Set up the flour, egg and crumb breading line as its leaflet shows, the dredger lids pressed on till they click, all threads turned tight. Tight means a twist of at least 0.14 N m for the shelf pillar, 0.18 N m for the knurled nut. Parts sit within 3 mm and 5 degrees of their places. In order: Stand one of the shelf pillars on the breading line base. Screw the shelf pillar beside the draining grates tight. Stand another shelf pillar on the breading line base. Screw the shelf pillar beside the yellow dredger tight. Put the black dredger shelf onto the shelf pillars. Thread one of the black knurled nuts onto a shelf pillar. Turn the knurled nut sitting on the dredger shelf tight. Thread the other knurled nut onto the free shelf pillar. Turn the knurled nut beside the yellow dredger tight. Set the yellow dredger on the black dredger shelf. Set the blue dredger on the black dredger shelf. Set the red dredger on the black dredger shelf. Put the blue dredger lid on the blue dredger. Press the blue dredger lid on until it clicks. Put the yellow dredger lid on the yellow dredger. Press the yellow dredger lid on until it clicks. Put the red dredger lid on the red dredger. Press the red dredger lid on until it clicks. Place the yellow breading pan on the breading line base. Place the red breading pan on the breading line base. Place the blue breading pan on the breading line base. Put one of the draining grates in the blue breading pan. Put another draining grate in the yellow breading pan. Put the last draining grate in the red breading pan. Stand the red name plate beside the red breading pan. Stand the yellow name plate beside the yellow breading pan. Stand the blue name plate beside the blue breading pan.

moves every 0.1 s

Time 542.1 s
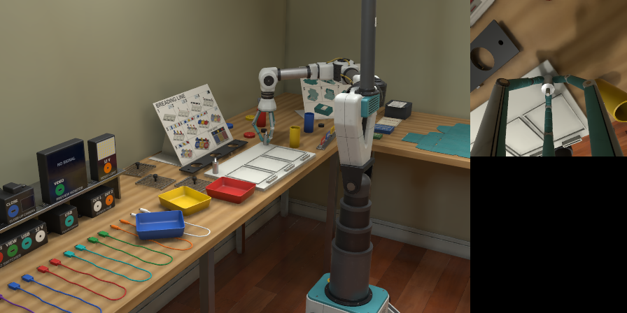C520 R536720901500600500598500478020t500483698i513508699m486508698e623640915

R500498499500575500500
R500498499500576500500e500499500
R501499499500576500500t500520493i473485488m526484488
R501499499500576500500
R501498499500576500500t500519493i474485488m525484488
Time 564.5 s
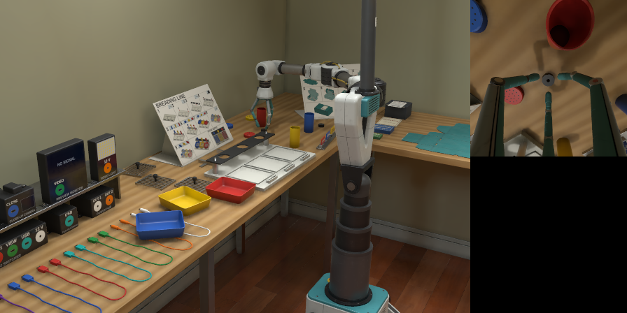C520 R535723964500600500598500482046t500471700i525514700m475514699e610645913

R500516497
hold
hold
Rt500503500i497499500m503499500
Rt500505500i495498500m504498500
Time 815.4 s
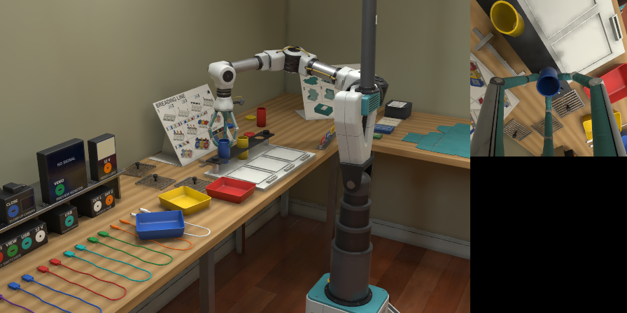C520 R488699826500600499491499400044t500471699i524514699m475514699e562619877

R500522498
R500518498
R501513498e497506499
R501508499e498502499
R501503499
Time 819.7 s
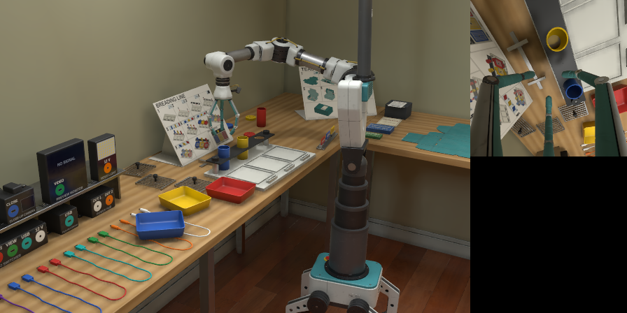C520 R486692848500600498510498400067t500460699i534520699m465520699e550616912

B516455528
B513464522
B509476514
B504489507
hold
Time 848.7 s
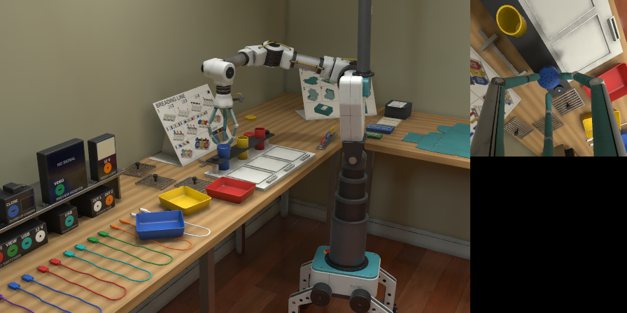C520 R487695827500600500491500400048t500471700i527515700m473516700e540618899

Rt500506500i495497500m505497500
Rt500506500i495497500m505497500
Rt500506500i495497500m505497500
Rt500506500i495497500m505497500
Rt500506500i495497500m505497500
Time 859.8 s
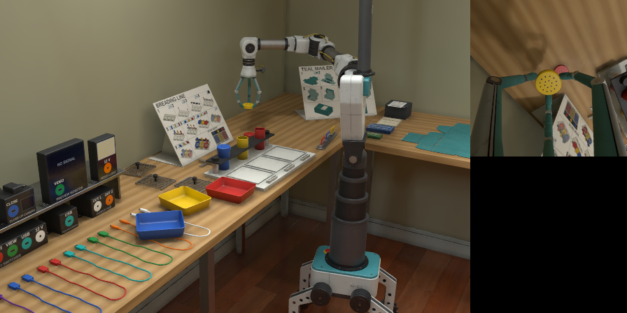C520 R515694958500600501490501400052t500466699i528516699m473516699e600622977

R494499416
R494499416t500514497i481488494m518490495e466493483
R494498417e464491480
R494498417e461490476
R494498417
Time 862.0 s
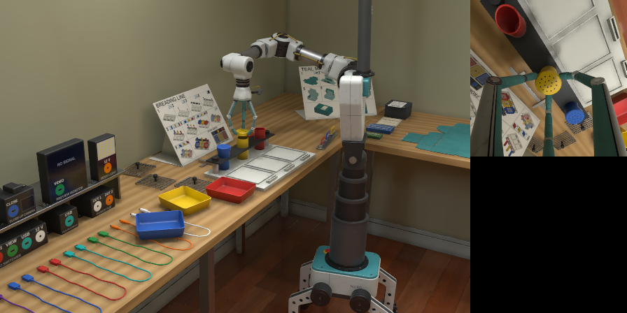C520 R507695858500600500490500400052t500466699i528516699m473516699e552614934

hold
R501500499
R501502498
R501505498
R500506498t500514497i481488494m518489495
R500506498
R500505498
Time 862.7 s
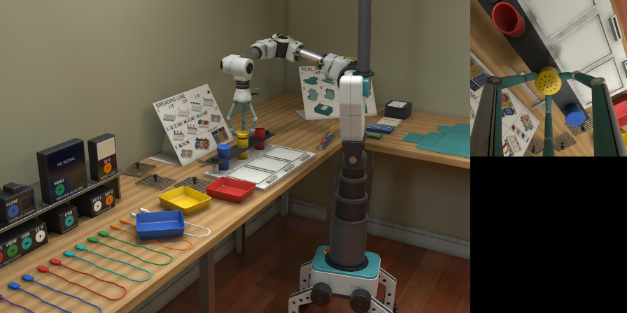C520 R507697858500600500491500400052t500466699i528516699m473515699e552615934

R501505498
R501505499
R501505499
R501505499t500515497i480487494
R501505499
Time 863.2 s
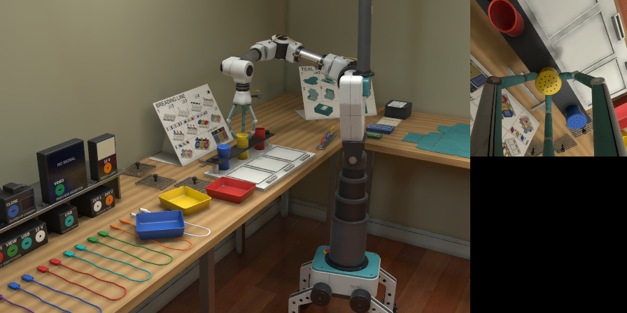C520 R507700857500600500491500400052t500466699i528516699m473515699e551617934

R501505498
R501504498
hold
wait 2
Rt500511498i485490496m514492496
Rt500504499i495497499m505497499
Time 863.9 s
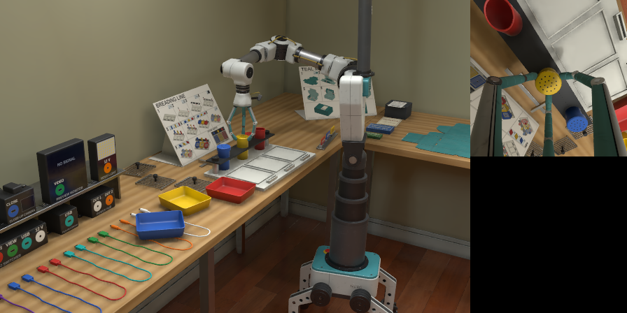C520 R507702857500600500491500400052t500466699i528516699m473516699e551618934

Rt500499500i501500500m499500500
Rt500499500i501501500m499501500
Rt500498500i501501500m499501500
Rt500498500i502501500m498501500
Rt500496500i503502500m497502500
Rt500498500i504502500m496502500
hold
Rm498501500
R501498499
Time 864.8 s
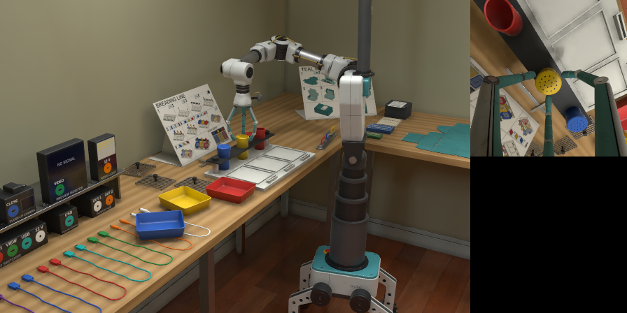C520 R507702857500600500490500400064t500461699i534519699m467519699e551618934

R501491499t500499500m499501500
R501484499t500499500
R501480499t500499501
R501481499t500500501
R500487499
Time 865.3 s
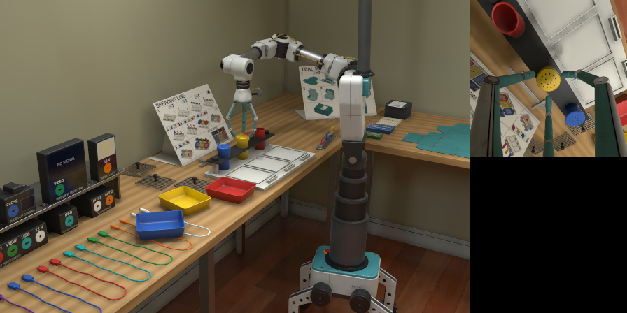C520 R507696857500600500490500400066t500460699i534519699m466520699e552615934

R500493499
hold
hold
Rt500505500i496498500m504498500
R501499499
Rt500505500i496498500
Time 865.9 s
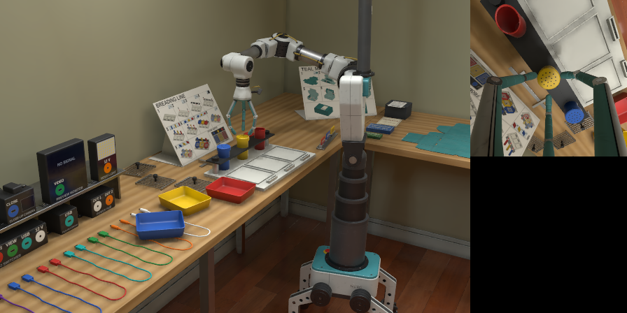C520 R507695858500600500490500400058t500465700i530518699m470518699e552614934

Rt500505500i496498500m504498500
Rt500505500i496498500m503498500
Rt500505500i496498500m504498500
Rt500505500i496498500m503498500
Rt500505500i496498500m503498500
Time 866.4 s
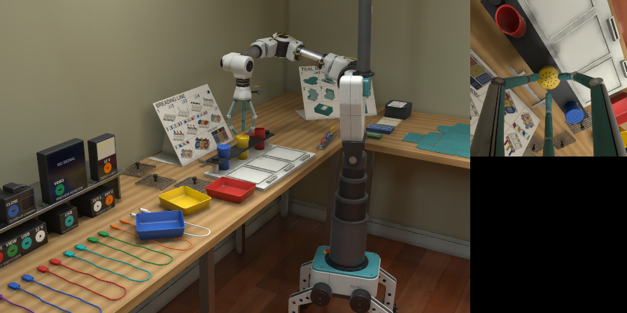C520 R507695858500600500490500400044t500473700i525515699m474515699e552614934

Rt500505500i496498500m503498500
Rt500505500i496498500m503498500
Rt500505500i496497500m503498500
Rt500505500i496497500m503498500
Rt500505500i496498500m503498500
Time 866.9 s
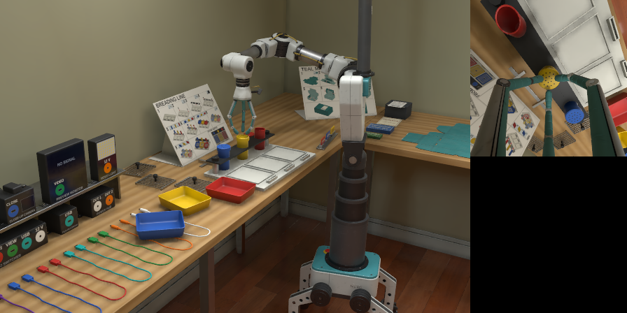C520 R507695858500600500490500400032t500480700i519511699m479512699e552614934

Rt500505500i496498500m503498500
Rt500505500i496498500m503498500
Rt500505500i496498500m503498500
Rt500505500i496498500m503498500
Rt500505500i496498500m503498501
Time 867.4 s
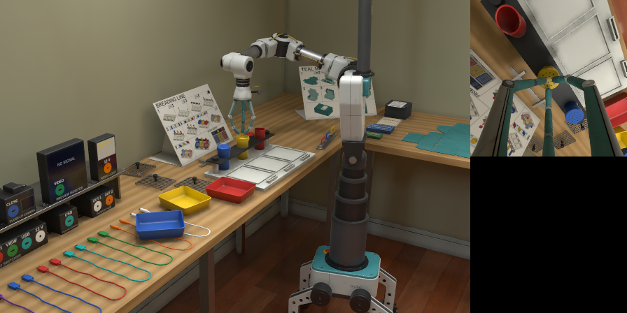C520 R507695858500600500490500400016t500490700i512508699m484509699e552614934

Rt500505500i496498500m503498501
Rt500505500i496498500m504498500
Rt500505500i496497500m505497500
Rt500504500i496497500m505497500
Ri496497500m504498500
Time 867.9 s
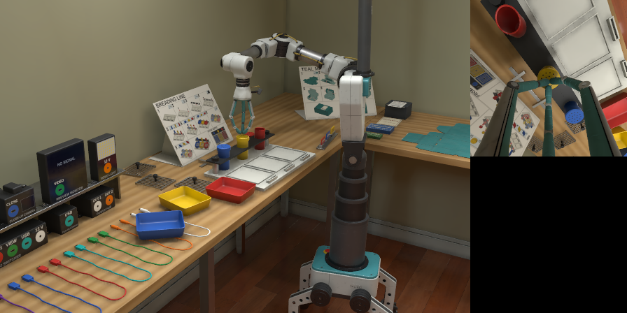C520 R507695858500600500490500400003t500496700i507505700m490505700e552614934

Ri496497500m505497500
R501502499i495497500m505497500
R501506499m505497500
R501510499t500503499i497498499m503499499
R501511499t500506498i493495497m507496497
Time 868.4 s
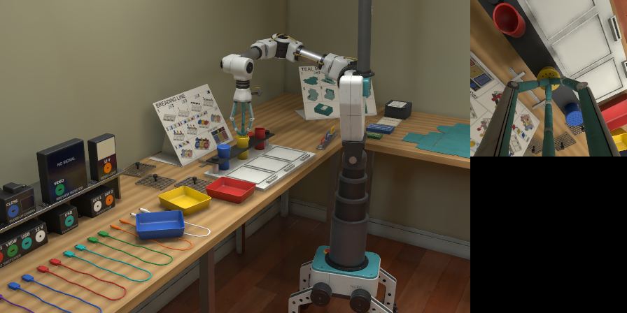C520 R507697858500600500490500400000t500496700i506504701m494504700e552615934

R501510498m506497497
R501509498i492495496m506496497
R500511499t500508497i491494496m508495496
R500512499t500512495i486491494m513492494
R500513499t500513495i484490493m515491493
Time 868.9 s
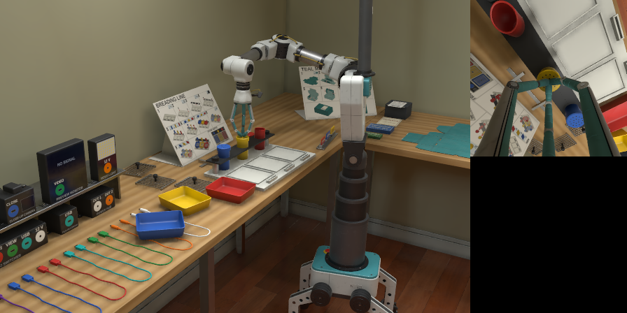C520 R507699858500600500490500400000t500496699i505503699m495503699e551616934

hold
R500509498m514492494
R500503498
R500498498
R500494498
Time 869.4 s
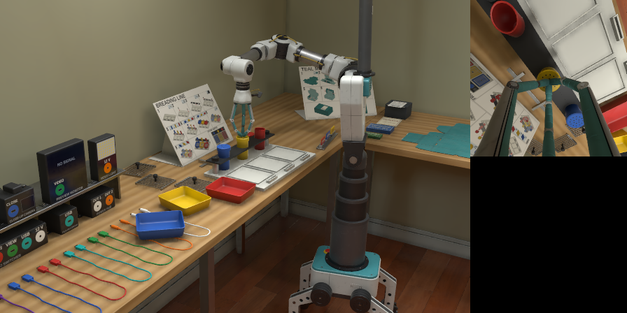C520 R507698858500600500490500400000t500497699i504503699m495503699e551616934

R501492498
hold
R502495499
hold
hold
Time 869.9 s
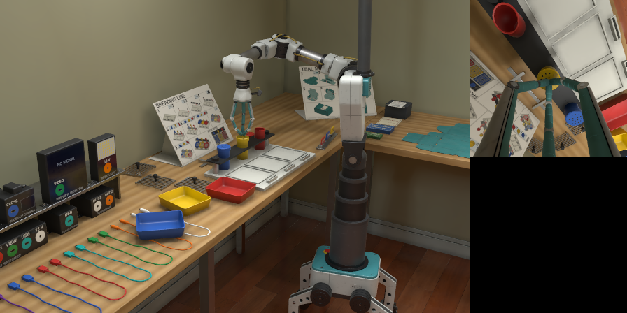C520 R507697857500600500491500400000t500497699i504504700m495503699e552615934

hold
R501485500
R501474505t500509497i489493495m510494496
R503474524t500504498i494496497m505497498
R507486545i495496498m504497498
R509502564t500493500i504502500m496502500e533505548
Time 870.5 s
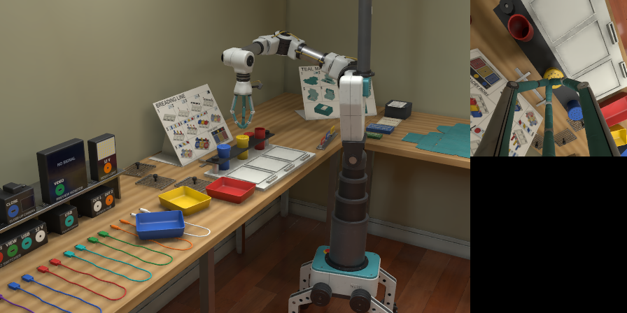C520 R508690864500600500490500400000t500496699i505504700m494504699e556613939

R510513573t500475501i521511501m480512501e539510553
R510519576t500472501i531518500m470518501e541514551
R510521576t500469500i527516500m473515500e542516547
R510521575
R510522575
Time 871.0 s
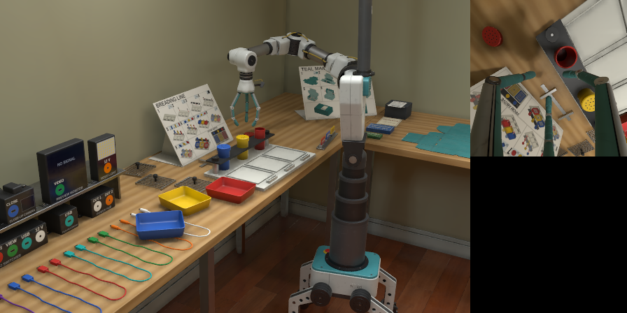C520 R511697896500600499490499400072t500458700i536522700m463521700e573618960

R510522575t500499500i501500500m499500500
R510521575
R510521576
R510521575e541516524
R510522570e539513520
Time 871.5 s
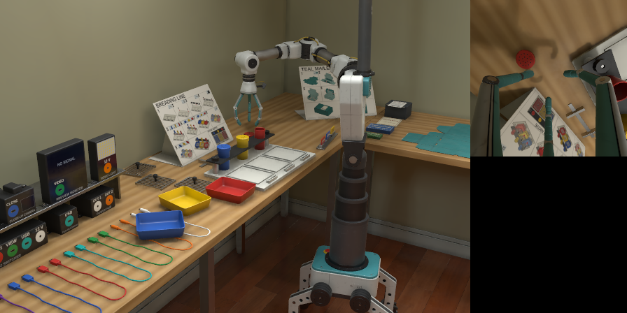C520 R515706925500600499491499400074t500457700i537522700m462521700e591626974

R509523562
R506526543
R503526524
R501519508
hold
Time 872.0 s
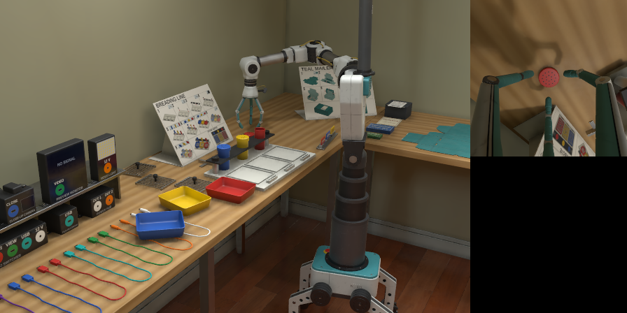C520 R517716946501600499491499400074t500457700i537522700m462521700e599630978

hold
hold
hold
hold
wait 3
R500509497
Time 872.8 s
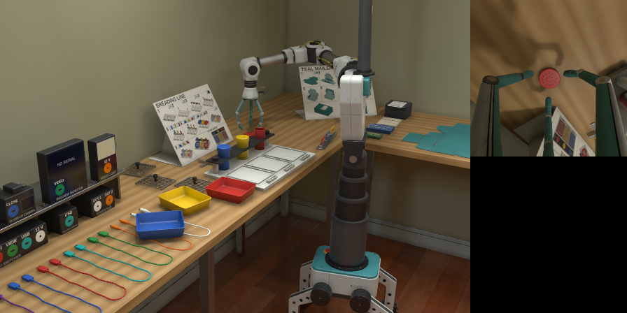C520 R517718946500600500491500400074t500457700i537522700m462521700e599631978

R500520496
R500527496
R500525497
R500516498
hold
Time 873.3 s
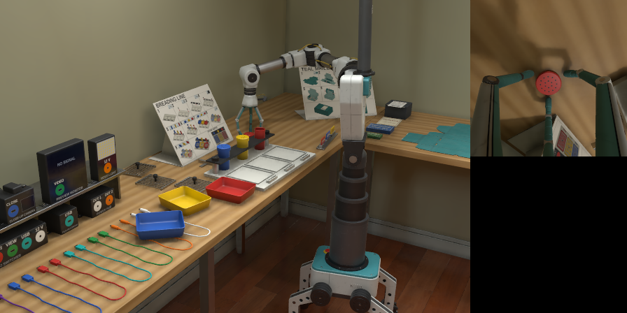C520 R517727945501600500491500400074t500457700i537522700m462521700e597634977

hold
Rt500503500i497498500m503499500
Rt500509500i493495500m508496500
Rt500502499i498499499m502499499
Rt500510498i487493497m513493497
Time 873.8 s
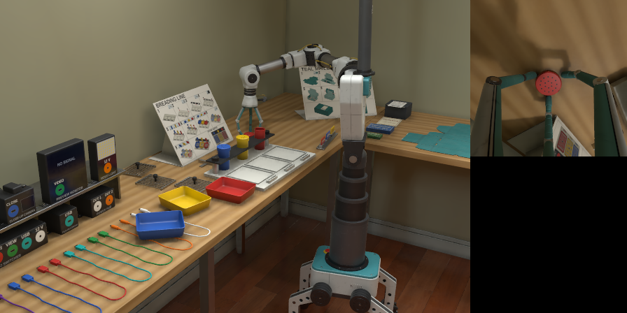C520 R517728945500600500491500400063t500462699i533519699m467519699e597634977

Rt500503500i498499500m502499500
Rt500504501i497498501m503498501
Rt500506499i491495499m509495499
Rt500518495i476486493m524486493
Rt500525492i468481488m532482488
Rt500520495i473484491m527485491
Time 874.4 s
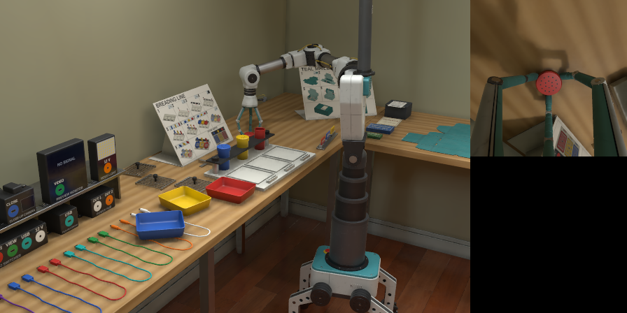C520 R517727945500600500491500400052t500468699i528516699m472516699e597634977

Rt500515496i477486493m523487493
Rt500513497i479488494m520488494
Rt500512498i480489495m519488495
Ri481490495m518489495
Ri480489494
R501492499i481490494m518491495
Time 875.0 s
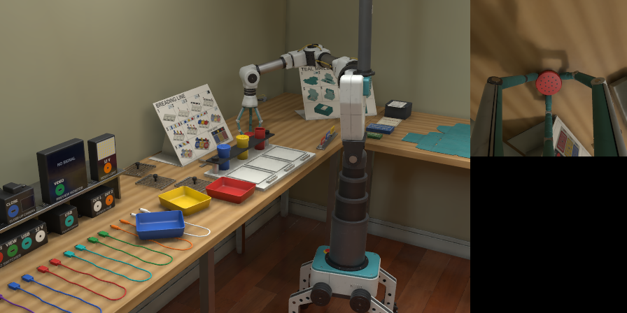C520 R517727945500600500490500400052t500468699i528516699m472516699e597634977

R501480499
R500465499t500512497i482490495
R500452499e506483501
R501445499e505479500
R501441498t500513497i481490495
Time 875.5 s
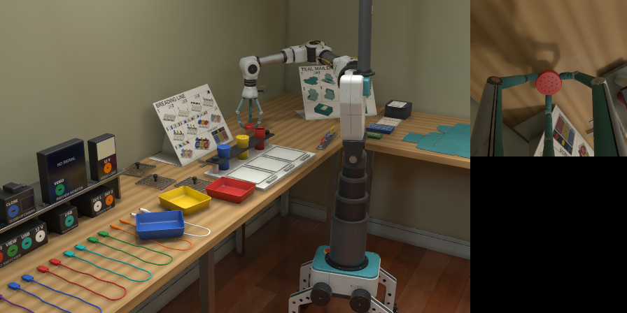C520 R517716945500600500490500400052t500468698i528516699m472516699e599629978

R501441498i480489494m520490494
R501443498t500514497
R501450499
R501460499
R501472499
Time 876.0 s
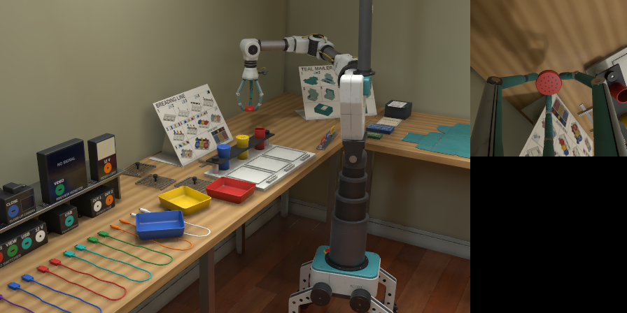C520 R517692945500600500490500400052t500468698i528516699m472516699e600622977

hold
hold
hold
hold
B500502500
B499508500
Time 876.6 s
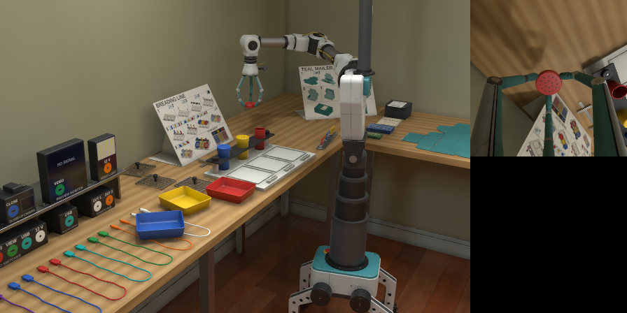C520 R517689945500600500491500400052t500468698i528516699m472516699e600621976

B497516500
Rt500513497i480490495m520490495 B495526500
B494535500
B493543500
B492549500
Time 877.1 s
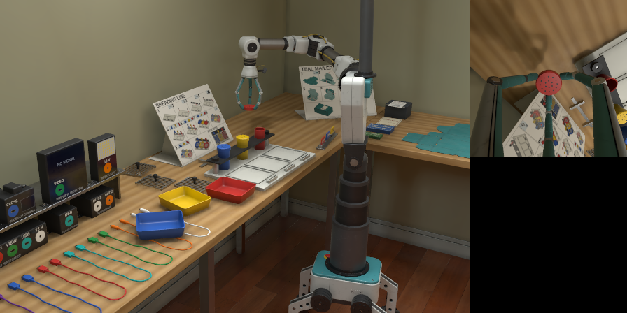C520 R515689931500600500491500400052t500468698i528516699m472517699e597620962

B490555499
B489560499
B488565500
B488569500
B488571500
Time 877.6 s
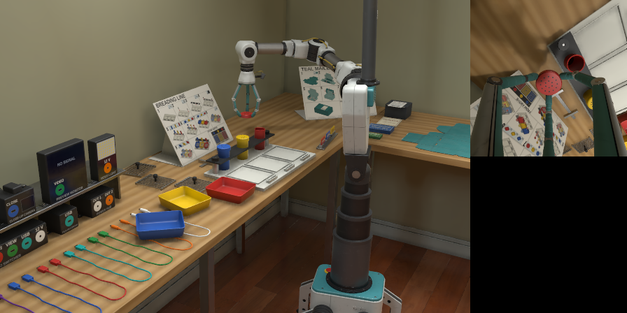C520 R512689899500600500490500400052t500468698i528517699m472517699e594620930

B488572499
B487572500
B487572500
B488569500
B489566499
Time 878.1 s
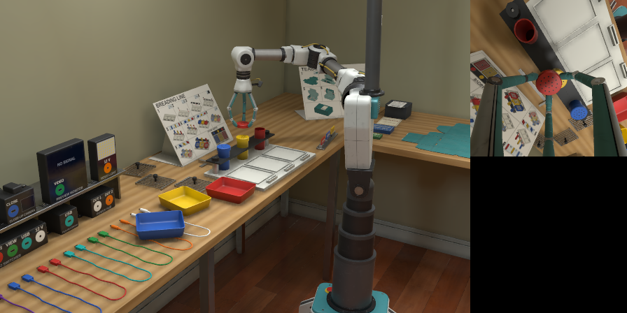C520 R508688865500600500490500400052t500468698i528517699m472517699e590620892

B489562500
B490557500
B491550500
R501499500i479491494m519491495 B493543499
B494535500
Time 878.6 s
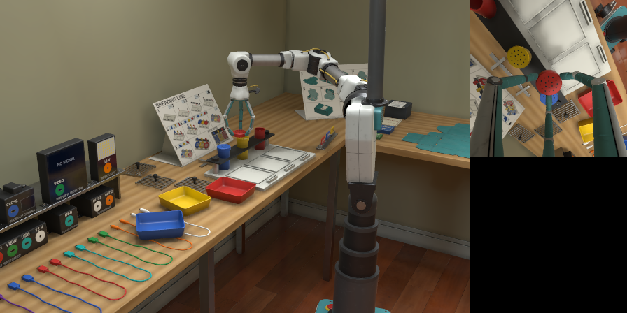C520 R504688834500600500490500400052t500468698i528517699m472517699e587621864

B495527500
B496518500
Ri479489494m521490494 B498510500
hold
hold
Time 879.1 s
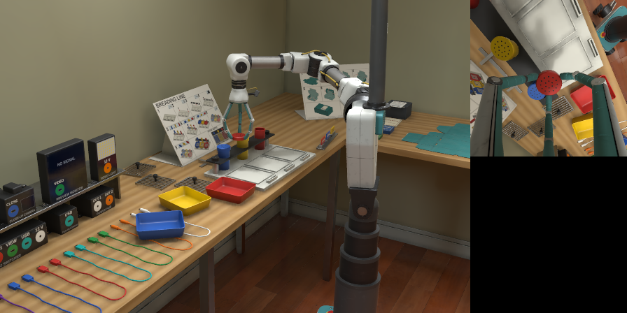C520 R503688824500600500490500400052t500469698i528517699m472517699e587621856

hold
hold
hold
R501498498
R505498509500499500500
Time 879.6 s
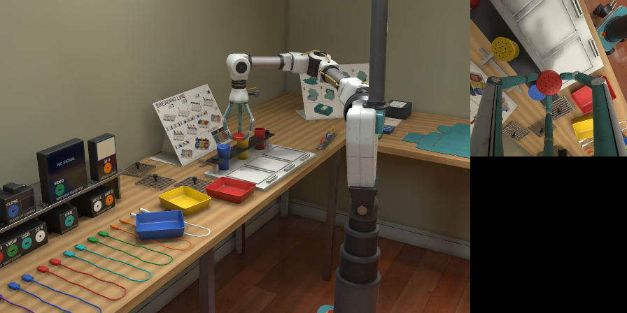C520 R503689824500600500490500400052t500469698i528517699m472517699e586621855

R510499523500497500500
R517499541500495500500
R523499555500493500500
R527499565501493500500
R528499569501492500500
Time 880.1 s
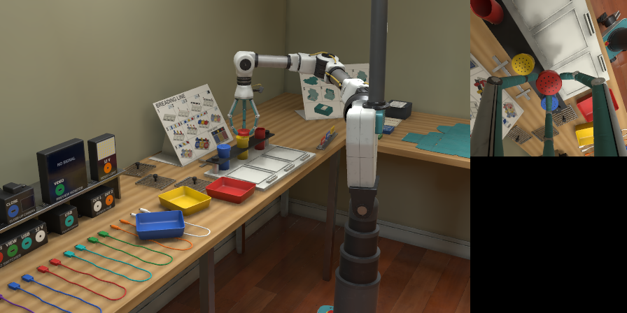C520 R508689839500600499496499400052t500469698i528517699m472517699e597624859

R529499570501492500500e535509508
R529499571501491500500m521491494e531507506
R529499571501491500500e527505504
R529500570501492500500
R526502565501492500500
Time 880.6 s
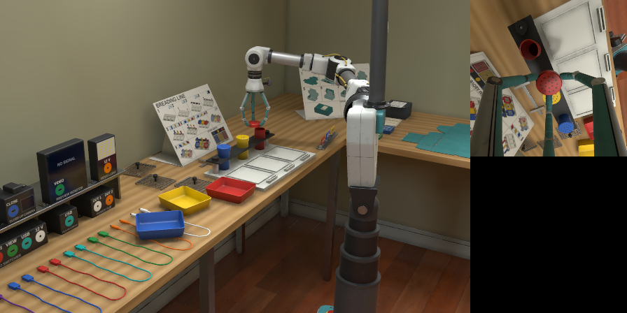C520 R521689872500600500509500400052t500469698i528517699m472517699e609627862

R523506557501493500500
R517513540501495500500
R510518522
R505515508
hold
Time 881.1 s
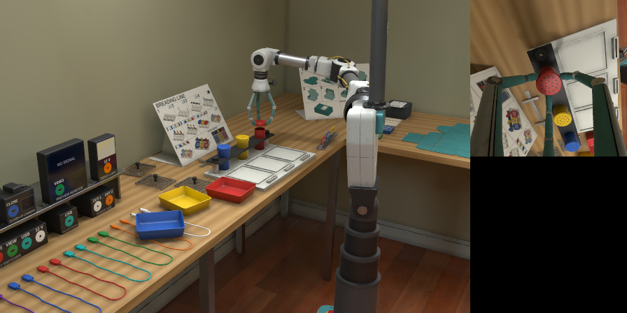C520 R527695889500600500516500401052t500469698i528517699m472517699e613629862

R501501498
hold
hold
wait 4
R500500499
R500502499
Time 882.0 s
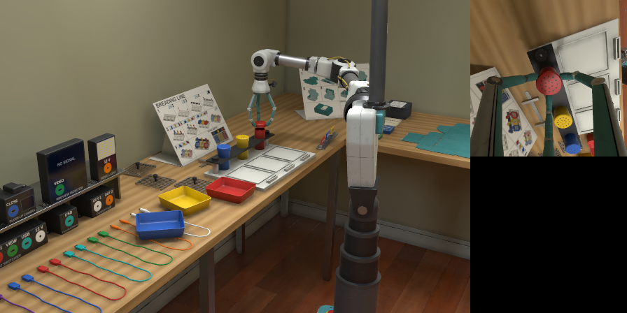C520 R527695889500600500516500401052t500469698i528517699m472517699e613630862

R500504499
R500504499
R500504499
R500504499
R500505499
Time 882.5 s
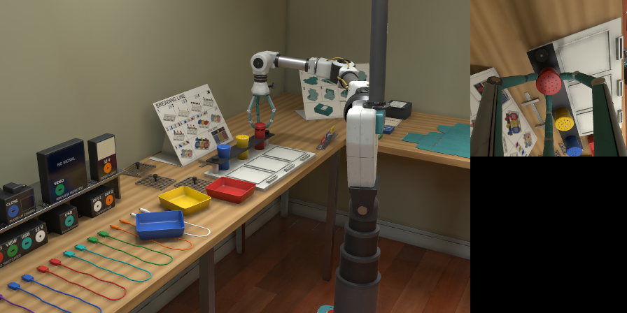C520 R527697889500600500516500401052t500469698i528517699m472517699e613630862

R501504499
R501504499
R501504498
R501505498
R501505498
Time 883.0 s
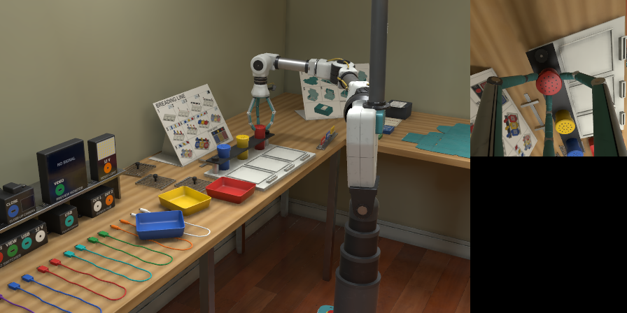C520 R527700889500600500516500401052t500469698i528517699m472517699e613631863

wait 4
Rt500506499i489495498m511495498
R501499499t500499500i500500501m500500501
Ri501500500m499500500
Rt500498500i501501500m499501500
Rt500498500i501501499m499501499
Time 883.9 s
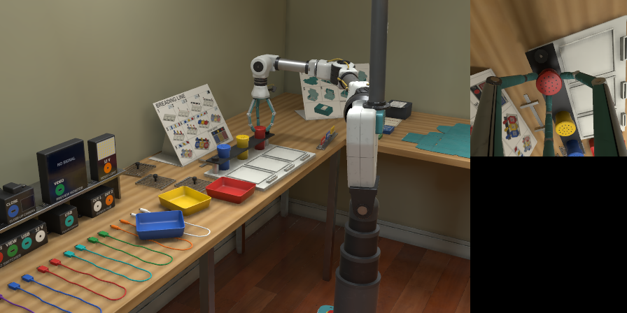C520 R527701889500600500516500401056t500467698i530518700m470518700e613631863

Rt500497500i502501500m498501500
Ri503501500m497502500
Rt500498500i503501500
R500498498t500498501m498501500
Rt500497501
R500494498i501500500
R501487498
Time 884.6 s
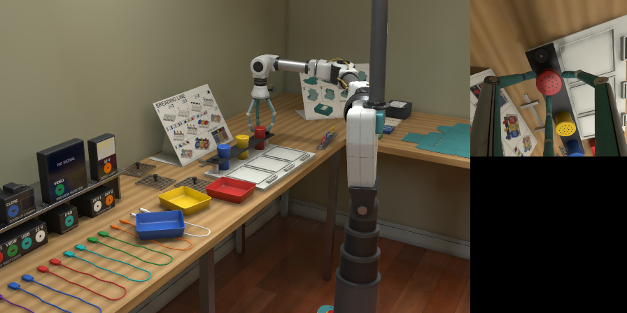C520 R527701889500600500516500401065t500461699i533520699m467520699e613631863

R501481498
R501480498
R501484498
hold
hold
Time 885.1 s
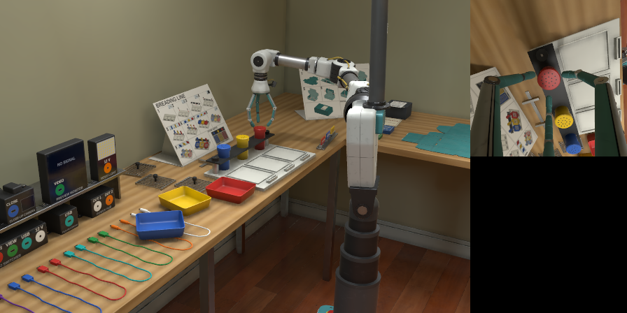C520 R527695889500600500516500401065t500461699i534519699m467520699e613630862

R501497498
Rt500502500i498499500m502498500
Rt500505500i496498500m504497500
hold
Rt500505500i496498500m504497500
Rt500504500i496498500m504497500
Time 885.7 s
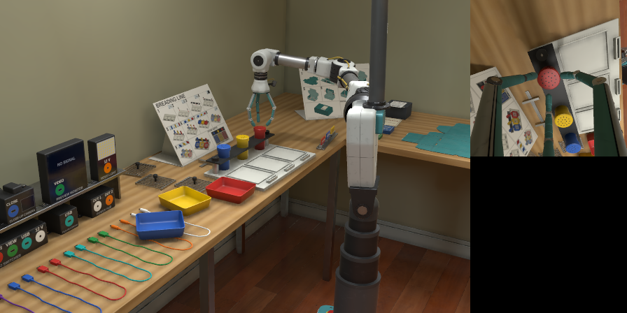C520 R527695889500600500516500401056t500466699i530517699m471517699e613630862

Rt500504500i496498500m504497500
Rt500504500i496497500m504498500
Rt500504500i496497500m504498500
Rt500504500i496497500m504498500
Rt500504500i496498500m504498500
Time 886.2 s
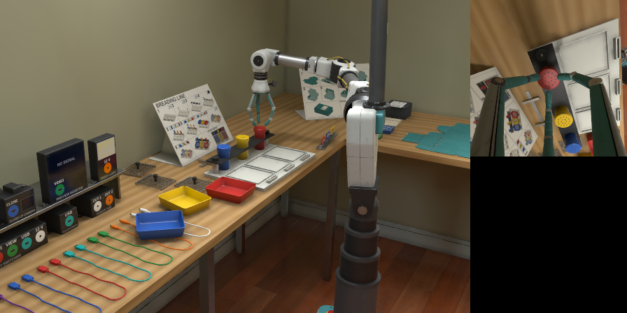C520 R527695889500600500516500401041t500473699i524513699m477513699e613630862

Rt500504500i496498500m504498500
Rt500504500i496498500m504498500
Rt500504500i496498500m504498500
Rt500504500i496498500m504498500
Rt500504500i496498500m504498500
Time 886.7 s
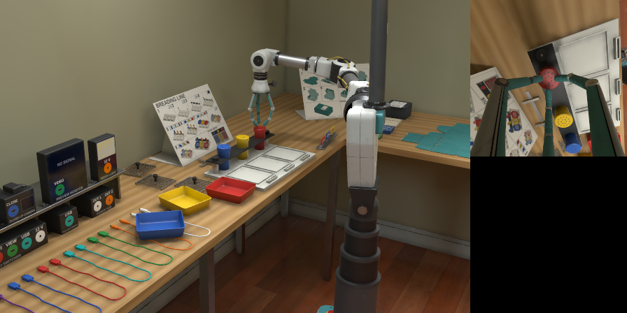C520 R527695889500600500516500401028t500480699i518510699m483510699e613630862

Rt500504500i496498500m504498500
Rt500504500i496498500m504498500
Rt500504500i496498500m504498500
Rt500504500i496498500m504497500
Rt500504500i496498500m504497500
